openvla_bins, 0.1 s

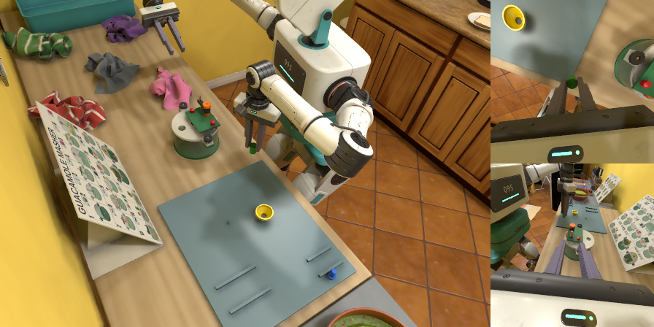R -233 -387 1188, 45 88 -17, -85 36 -38, 30. L 26 -58 1088, -5 65 75, -89 -37 26, 24. Base. Camera 893, 6 -66 -75

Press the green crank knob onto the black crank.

128 128 128 128 128 128 60 114 111 127 128 128 127 3 128 128 128
